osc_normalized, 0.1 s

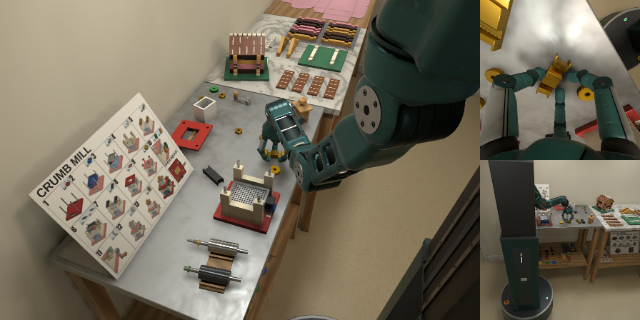R 361 -423 878, 0 -1 -100, -29 96 -1, 38, tips 0 -37 153, 19 11 152, -19 11 152. Base. Camera 130 437 1700, 28 -67 -69, -92 -38 0

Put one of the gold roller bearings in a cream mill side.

[0.000, 0.000, 0.000, 0.000, 0.000, 0.000, 0.57, 0.000, 0.000, 0.000, -0.007, -0.007, 0.000, 0.007, -0.004, 0.000, 0.000, 0.000, 0.000]
